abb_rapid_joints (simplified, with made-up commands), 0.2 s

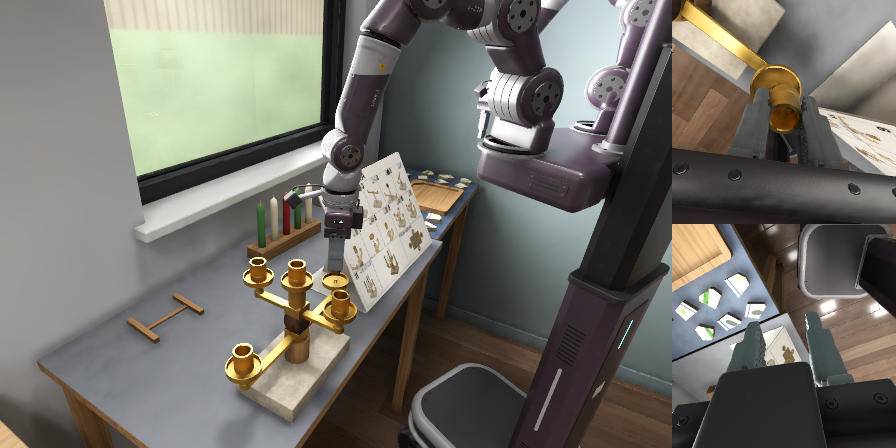R joints -15 -6 41 115 -1 31 95, 320 -122 321, 0 -1 -100, -98 -18 0, 40. L joints 74 35 35 94 2 17 158, 163 541 173, 1 0 -100, 81 -59 1, 28. Torso joints 827. Base. Camera -378 935 582, 73 -52 -44, -57 -82 5
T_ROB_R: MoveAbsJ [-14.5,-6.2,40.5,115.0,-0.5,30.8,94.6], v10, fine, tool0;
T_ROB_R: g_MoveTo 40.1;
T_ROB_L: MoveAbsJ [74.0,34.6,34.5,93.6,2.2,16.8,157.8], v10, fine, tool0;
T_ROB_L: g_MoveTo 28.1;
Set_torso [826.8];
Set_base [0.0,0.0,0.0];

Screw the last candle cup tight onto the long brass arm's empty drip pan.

T_ROB_R: MoveAbsJ [-14.5,-6.2,40.6,115.0,-0.5,30.7,94.6], v10, fine, tool0;
T_ROB_L: MoveAbsJ [75.4,34.2,35.6,95.0,1.0,15.1,164.0], v100, fine, tool0;
T_ROB_L: g_MoveTo 0.0;
Set_base [0.0,-0.1,0.0];
